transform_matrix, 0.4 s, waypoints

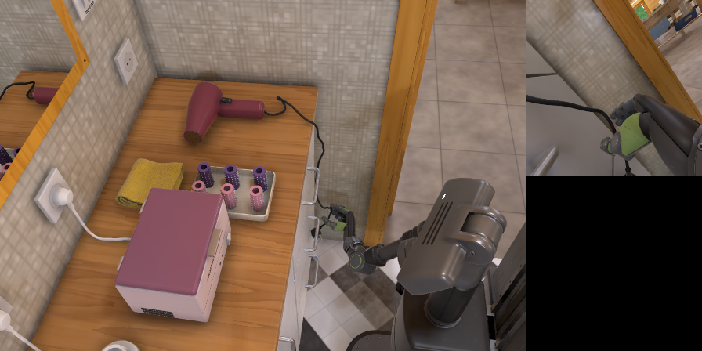R 305 -506 409, 89 -43 -13, -44 -90 0, 37, tips 16 24 113, 25 78 114, 6 76 114, -11 77 111, -28 78 98. Camera 248 425 1794, 17 -60 -78, -98 -18 -8
matrix: 0.112 -0.438 0.892 0.305 -0.057 -0.899 -0.434 -0.506 0.992 -0.002 -0.126 0.409; gripper: 0.037; thumb: 0.016 0.024 0.113; index: 0.025 0.078 0.114; middle: 0.006 0.076 0.114; ring: -0.011 0.077 0.111; little: -0.028 0.078 0.098

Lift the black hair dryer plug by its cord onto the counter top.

matrix: 0.124 -0.436 0.891 0.305 -0.057 -0.900 -0.433 -0.506 0.991 0.003 -0.136 0.409; gripper: 0.029; thumb: 0.016 0.031 0.114; index: 0.025 0.082 0.114; middle: 0.006 0.068 0.114; ring: -0.011 0.069 0.111; little: -0.028 0.069 0.100
